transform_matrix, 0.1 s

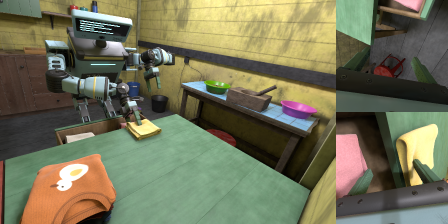R 707 -47 767, 71 0 -71, 71 -1 71, 96. L 544 182 901, 47 -1 -88, -88 1 -47, 97. Base. Camera 1351 -446 1203, -66 63 -41, 65 75 12
right matrix: 0.007 0.707 0.707 0.707 1.000 -0.009 -0.001 -0.047 0.006 0.707 -0.707 0.767; gripper: 0.096
left matrix: -0.009 -0.882 0.470 0.544 -1.000 0.006 -0.007 0.182 0.003 -0.470 -0.882 0.901; gripper: 0.097
base: 0.000 0.000 0.000

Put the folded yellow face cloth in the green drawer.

right matrix: 0.008 0.710 0.704 0.694 1.000 -0.009 -0.001 -0.047 0.006 0.704 -0.710 0.766
left matrix: -0.008 -0.882 0.470 0.544 -1.000 0.006 -0.006 0.182 0.003 -0.470 -0.882 0.901
